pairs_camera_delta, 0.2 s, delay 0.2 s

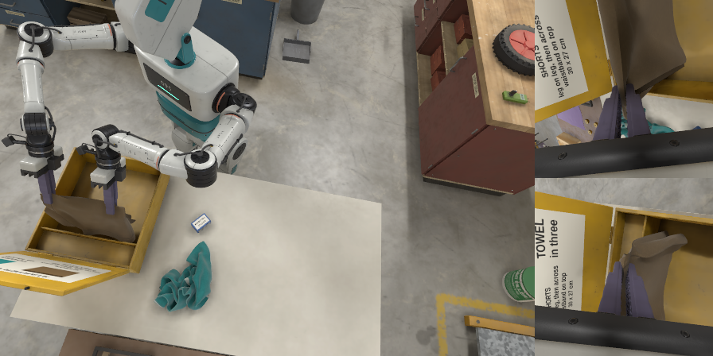R -705 67 1054, -18 85 49, 6 -49 87, 7. L -508 101 1061, -18 85 49, 6 -49 87, 8. Base. Camera 1330, 11 -41 -90

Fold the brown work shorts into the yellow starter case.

R: position x=-4 y=+24 z=+14 rotation rx=-4.1 ry=-1.0 rz=-0.1 grip=-2 | L: position x=-6 y=+26 z=+12 rotation rx=-4.6 ry=-1.0 rz=-0.1 grip=-3 | base forward=+0 left=+0 turn_left=+0.0
